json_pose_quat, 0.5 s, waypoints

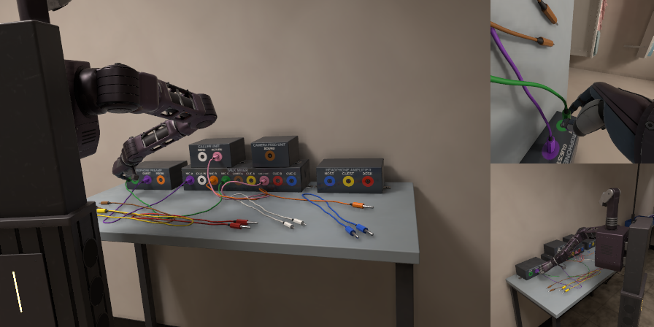R 534 39 67, 78 -5 -62, 6 100 0, 3, tips 13 28 104, 14 49 105, 5 38 53, -9 36 47, -18 35 43. Base. Camera -843 -547 363, 97 12 -19, 10 -99 -8
{"arm": {"position": [0.534, 0.039, 0.067], "rotation": [0.434, 0.026, 0.900, -0.013], "gripper": 0.003, "thumb": [0.013, 0.028, 0.104], "index": [0.014, 0.049, 0.105], "middle": [0.005, 0.038, 0.053], "ring": [-0.009, 0.036, 0.047], "little": [-0.018, 0.035, 0.043]}, "base": [0.000, 0.000, 0.000]}

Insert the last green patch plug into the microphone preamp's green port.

{"arm": {"position": [0.566, 0.071, 0.045], "rotation": [0.436, 0.082, 0.895, -0.040], "gripper": 0.000, "thumb": [0.016, 0.047, 0.096], "index": [0.017, 0.031, 0.097], "ring": [-0.008, 0.035, 0.048], "little": [-0.018, 0.034, 0.043]}, "base": [0.000, 0.000, -0.001]}
